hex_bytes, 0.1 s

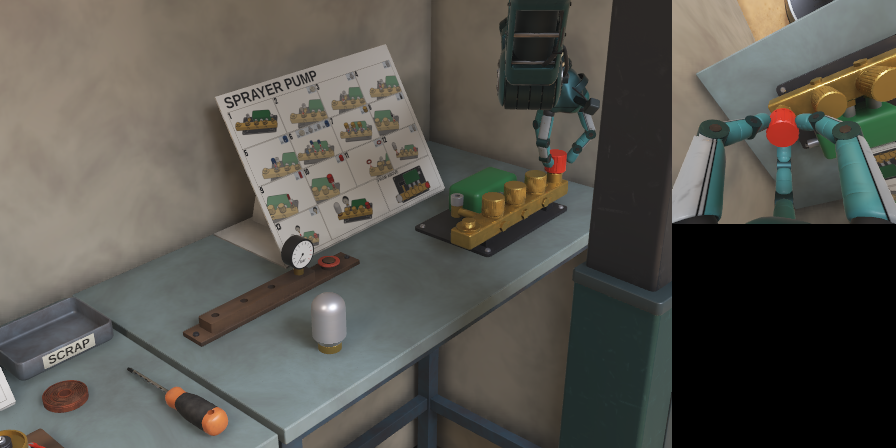R 378 608 1517, 0 100 0, -99 0 13, 32, tips 0 -27 151, 21 12 152, -20 11 151. Base. Camera 707, -1 44 90, 100 3 0

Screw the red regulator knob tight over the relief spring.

7FA7FF8038057FFA56E12800800800800800800800800800800800800
